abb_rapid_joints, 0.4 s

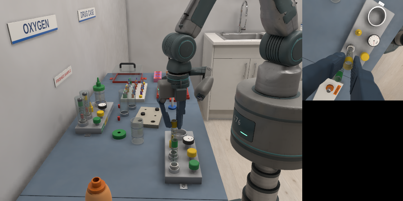R joints -13 27 120 0 32 -71, 477 101 163, 0 0 -100, -99 11 0, 18. Torso joints 239. Base. Camera 722 763 549, -22 -89 -40, -97 24 -2
MoveAbsJ [-12.8,27.3,120.2,0.1,32.4,-71.1], vmax, fine, tool0;
g_MoveTo 17.9;
Set_torso [238.5];
Set_base [0.0,0.0,0.0];

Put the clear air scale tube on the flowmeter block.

MoveAbsJ [-12.7,28.5,120.5,0.0,30.9,-71.1], vmax, fine, tool0;
g_MoveTo 15.0;
Set_base [0.0,0.1,0.0];
